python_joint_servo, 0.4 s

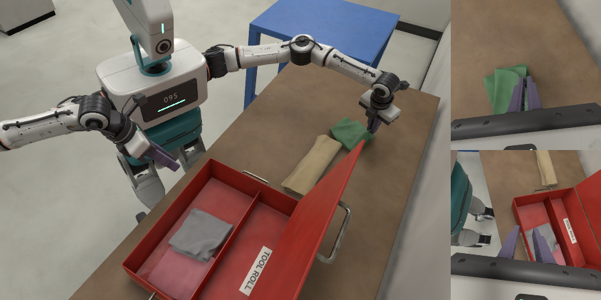R joints 140 60 -104 124 130 -69 -26, 352 -114 228, 18 50 -85, 98 -4 18, 33. L joints 112 54 -121 47 90 -87 -101, 524 635 69, -2 31 -95, 100 -2 -2, 7. Torso joints 286. Base. Camera 870 -297 904, -53 38 -76, 57 82 1
right.servo_j([2.442, 1.044, -1.817, 2.158, 2.273, -1.206, -0.459])
right.gripper.move(0.033)
left.servo_j([1.947, 0.940, -2.108, 0.821, 1.567, -1.516, -1.768])
left.gripper.move(0.007)
torso.move(0.286)
base.move(0.000, 0.000, 0.000)

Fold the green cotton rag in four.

right.servo_j([2.442, 1.045, -1.817, 2.159, 2.273, -1.206, -0.458])
left.servo_j([2.013, 0.993, -2.095, 0.898, 1.544, -1.545, -1.738])
left.gripper.move(0.005)
